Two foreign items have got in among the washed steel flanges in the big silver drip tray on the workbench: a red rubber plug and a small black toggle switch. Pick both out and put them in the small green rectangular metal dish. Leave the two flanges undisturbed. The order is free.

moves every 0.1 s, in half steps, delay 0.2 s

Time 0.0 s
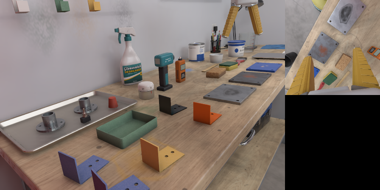C519 R599522469500600500400500494111e603409373

hold
R484500491500498500500
R457500477500494500500
R431500463500490500500
R413500452500488500500
R404500448500484500500
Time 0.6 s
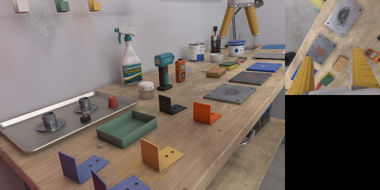C519 R591522465500600500400500490111e601407370

R404500448499484502500
R403500449499484502500
R403500449499482502500
R403502449499482502500
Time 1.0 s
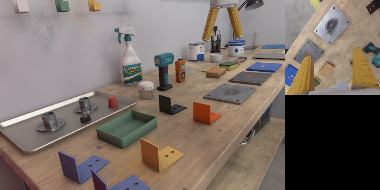C519 R570522454501600501402501478111e594405363

R403506452499482502500
R402510454499482502500
R398512456499480502460
R397516457499480502460
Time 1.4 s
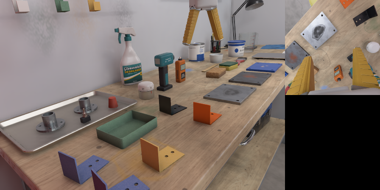C519 R548523443501600501406501465111e588404360

R397518460499480502460
R399522464498480503500
R401526468498482503460
R399530468499482502475
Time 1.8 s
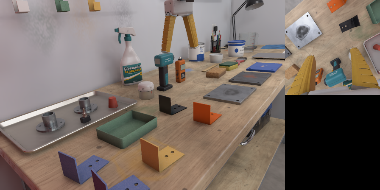C519 R526527434501600500413501451075e579407360

R397532470499482502500
R398534473500482503500
R401538478500482503500
R400544482499482502500
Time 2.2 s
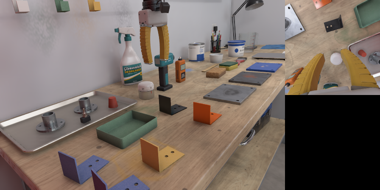C519 R504534428501600500420501440050e566413363

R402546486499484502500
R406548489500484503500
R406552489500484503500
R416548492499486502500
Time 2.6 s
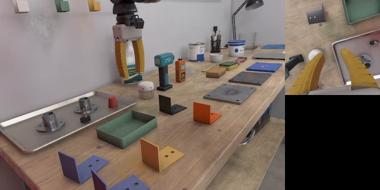C519 R482545424501600500429501430050e552425366

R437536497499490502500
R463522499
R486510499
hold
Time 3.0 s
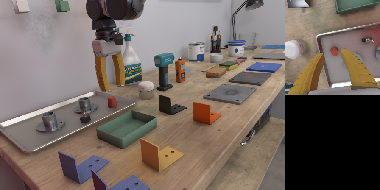C519 R467553423501600499434500425050e543436369

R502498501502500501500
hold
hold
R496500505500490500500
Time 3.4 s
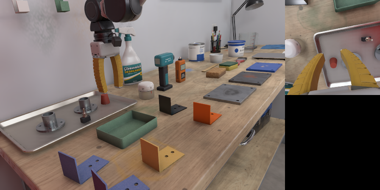C519 R467553423500600500434500425050e543436368

R492502511500474500500
R489502514500464500500
R489502514500462500500
R490502513500462500500
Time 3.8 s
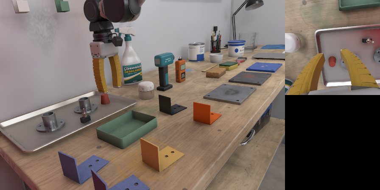C519 R466553425500600500448500415050e542437369

R490502513500462500500
R489500512500462500500
R489500512500462500500
R489502512502462501500
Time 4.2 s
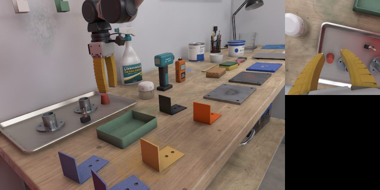C519 R463554428501600500474500403050e541440371

R490502513500462503500
R492502511500464500500
R492504511500462500500
R489506512500462500500
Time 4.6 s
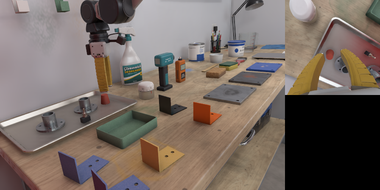C519 R461554431500600500503500400050e540443372

R492508511500464500500
R493514510500466500500
R494520508502470501500
R496532505502480501500
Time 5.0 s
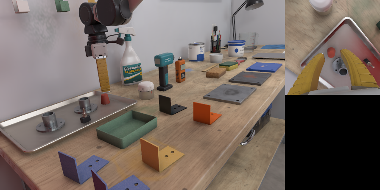C519 R459556433500600500531500405050e538447374

R499546502
R499544502
R500532500500500500460
R501518498500500500460
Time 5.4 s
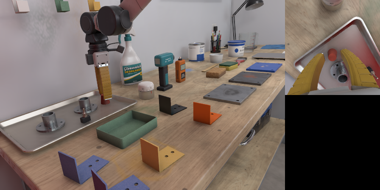C519 R459564434500600500540500408050e537452375

R500508500500502500460
R500504500500502500460
R500500500500500500471
hold
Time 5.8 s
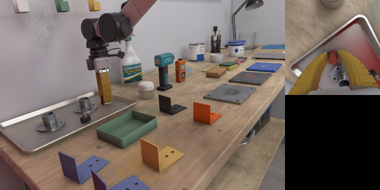C519 R459567434500600500539500408028e536454375

hold
hold
hold
R500488500
R500468500
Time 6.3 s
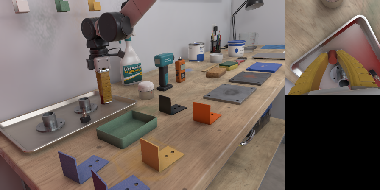C519 R459567434500600500540500408024e536453375

R502438494500508500500
R506418485500516500500
R519430462500524500500
R529450439500532500500
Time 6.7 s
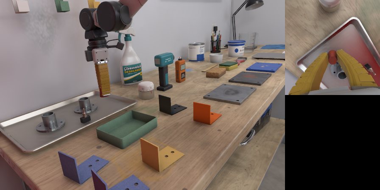C519 R459557433500600500536500407023e538448374

R534476428498536499500
R537492425498538499500
R534500428498536499500
R534502428498536499500
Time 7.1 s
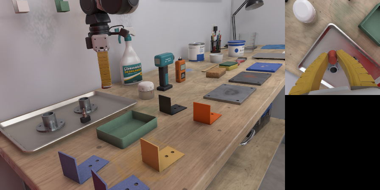C519 R466548418499600501508501400023e545430364

R534502428498536499500
R533502430498536499500
R533502430497538498500
R532502429497536498500
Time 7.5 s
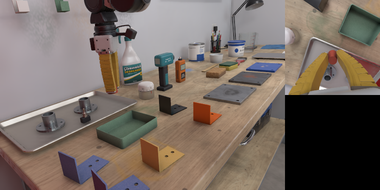C519 R473548404499600501484501401023e548424359

R534502425498536499500
R536502427498536499500
R538512423498538499500
R536522427498534499500
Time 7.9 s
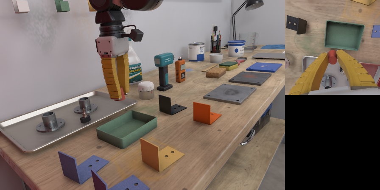C519 R481548385500600501454501411023e552416350

R527530438498528499500
R520534457497522500500
R510522480
R501506496498502499500
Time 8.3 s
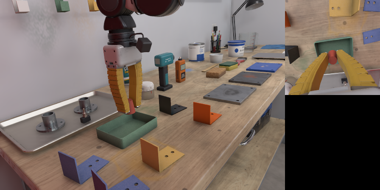C519 R488555372500600501435500424023e551415346

hold
R500500500
R500504500
R501522498
